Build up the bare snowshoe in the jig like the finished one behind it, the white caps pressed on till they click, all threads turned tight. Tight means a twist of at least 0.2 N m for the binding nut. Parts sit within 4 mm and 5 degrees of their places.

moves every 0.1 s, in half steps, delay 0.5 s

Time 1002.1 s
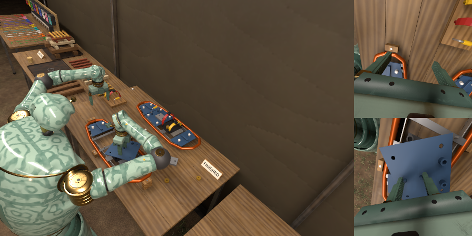C538 R451731459500600498506502600047e502678408 L401722549500600500575500566102e334677523

R466532549503458501500e460522536
R486532523503478501500
R497520510
R499506503
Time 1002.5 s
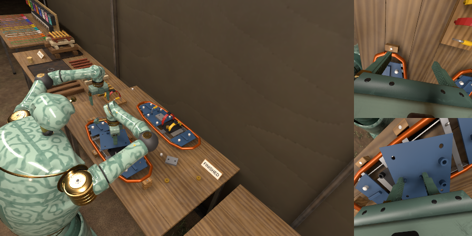C538 R436732478501600498449502586047e486675426 L401722549500600500575500566102e334677523

hold
hold
hold
hold
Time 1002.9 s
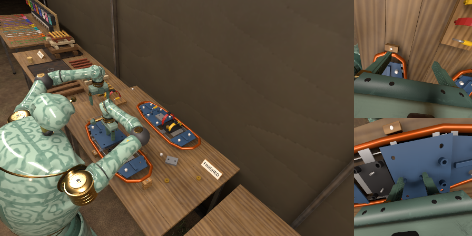C538 R431737485500600499432501574047e480678431 L401722549500600500575500566102e334677523

hold
R501500497
hold
R499498498
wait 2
R497508499
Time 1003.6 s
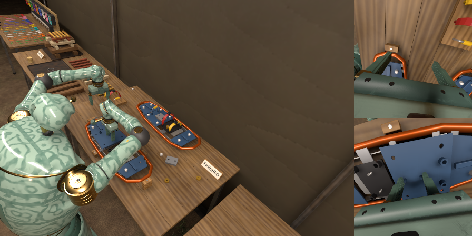C538 R431738485500600499433501574047e480678431 L401722549500600500575500566102e334677523

R496516500503498501500
R498518501
R500516500
R500516500
R499518498
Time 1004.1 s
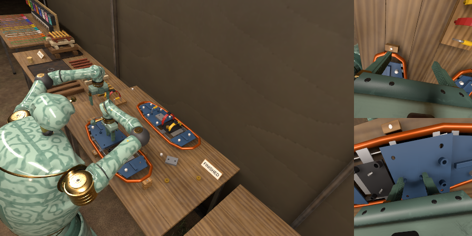C538 R431738484500600499433501574047e480679431 L401722549500600500575500566102e334677523

hold
R499502498
hold
hold
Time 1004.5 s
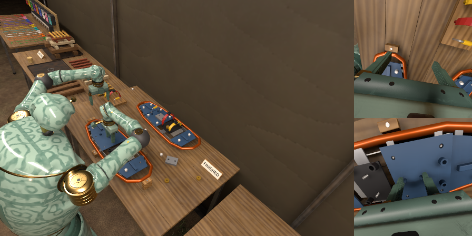C538 R431742485500600500432500573047e480681431 L401722549500600500575500566102e334677523

R500502500500500500517 L500498500500500500460
L499498498500500500460
L499498498500500500460
R499498498500500500500 L499498498500500500466
hold
L500500500
